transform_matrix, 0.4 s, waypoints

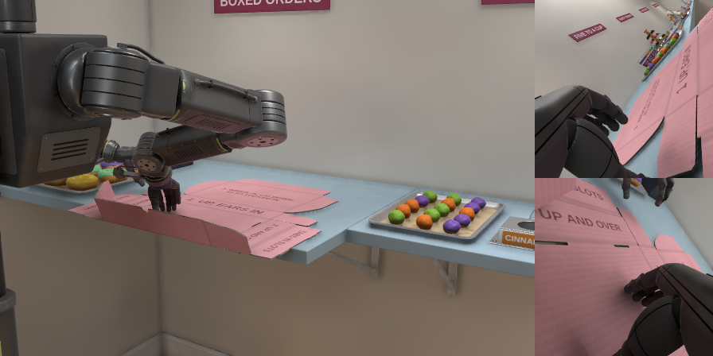R 438 63 862, 7 0 -100, 85 53 6, 81, tips 12 -12 103, 18 89 104, 3 89 105, -11 90 102, -24 88 86. L 614 264 900, 41 -44 -80, -32 76 -57, 60, tips 13 -3 105, 17 -75 105, 4 -76 105, -10 -76 102, -23 -78 91. Base. Camera -575 -911 1262, 81 54 -22, 55 -83 0
right matrix: -0.529 0.846 0.067 0.438 0.848 0.530 0.005 0.063 -0.031 0.060 -0.998 0.862; gripper: 0.081; thumb: 0.012 -0.012 0.103; index: 0.018 0.089 0.104; middle: 0.003 0.089 0.105; ring: -0.011 0.090 0.102; little: -0.024 0.088 0.086
left matrix: -0.858 -0.315 0.407 0.614 -0.485 0.759 -0.435 0.264 -0.171 -0.570 -0.803 0.900; gripper: 0.060; thumb: 0.013 -0.003 0.105; index: 0.017 -0.075 0.105; middle: 0.004 -0.076 0.105; ring: -0.010 -0.076 0.102; little: -0.023 -0.078 0.091
base: 0.000 0.000 0.000

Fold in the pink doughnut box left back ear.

right matrix: -0.511 0.817 0.268 0.435 0.848 0.529 0.005 0.063 -0.138 0.230 -0.963 0.858; thumb: 0.013 -0.010 0.103
left matrix: -0.844 -0.277 0.459 0.611 -0.487 0.754 -0.441 0.257 -0.224 -0.596 -0.771 0.897; thumb: 0.013 -0.004 0.105; index: 0.017 -0.076 0.105
